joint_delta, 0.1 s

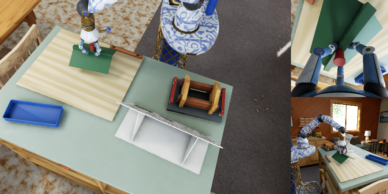R joints 46 48 -30 78 27 61 -71, 304 -501 111, 3 0 -100, 98 -18 3, 33, tips 0 -14 150, 23 18 147, -24 19 146. Torso joints 572. Base. Camera 1101 -265 1022, -51 5 -86, -3 100 7

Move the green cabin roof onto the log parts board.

R554572497398531530476485t500517492i503491499m497492500
